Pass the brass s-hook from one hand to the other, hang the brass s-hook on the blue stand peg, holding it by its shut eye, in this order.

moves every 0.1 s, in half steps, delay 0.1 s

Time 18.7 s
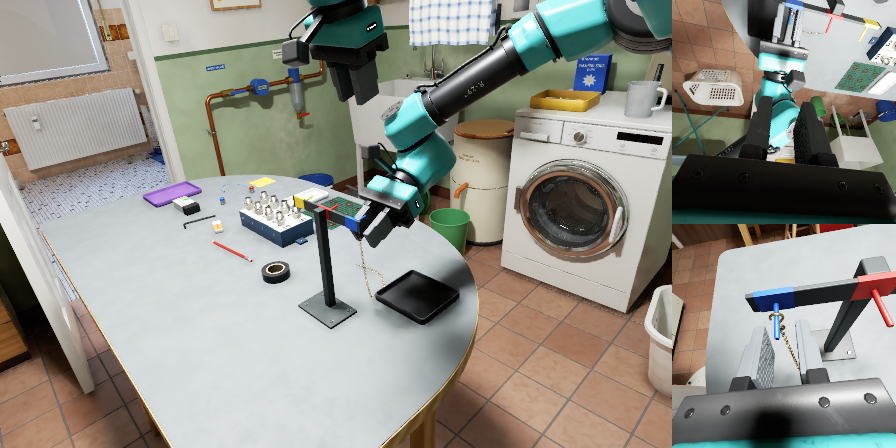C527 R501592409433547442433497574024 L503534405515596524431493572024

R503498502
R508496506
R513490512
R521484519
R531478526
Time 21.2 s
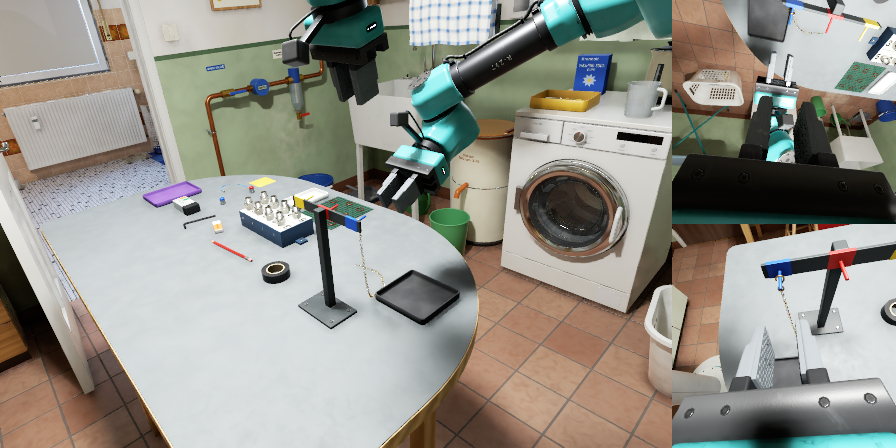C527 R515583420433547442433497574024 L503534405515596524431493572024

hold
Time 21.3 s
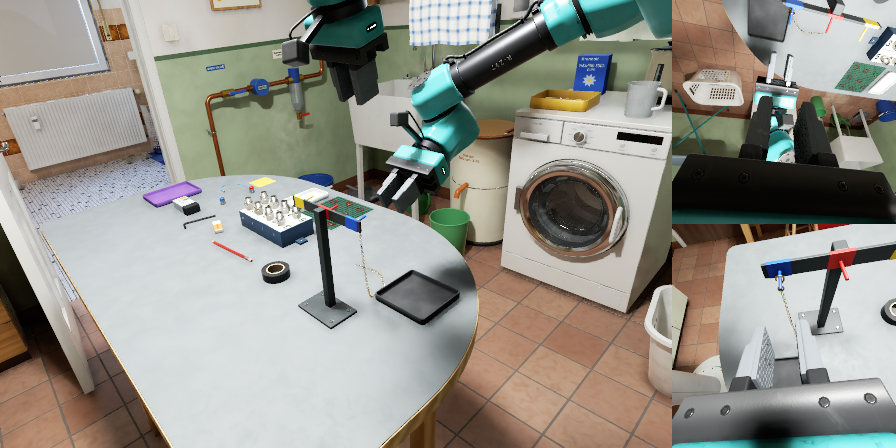C527 R515583420433547442433497574024 L503534405515596524431493572024

hold
hold
hold
hold
hold
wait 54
done
